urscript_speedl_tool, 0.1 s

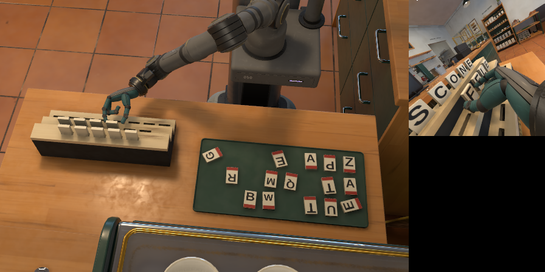R -276 1235 789, -10 20 -97, -100 -1 10, 24, tips 12 13 105, 12 64 106, 6 36 59. Base. Camera 1334, -1 86 51, 100 1 0

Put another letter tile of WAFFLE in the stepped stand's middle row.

speedl(in_tool([0.009, -0.184, -0.041, 0.59, -0.51, -0.23]), a=5)
rq_move(176)
set_thumb([0.000, 0.000, 0.000])
set_index([0.000, 0.000, 0.000])
set_middle([0.000, 0.000, 0.000])
set_base([0.000, 0.000, 0.00])
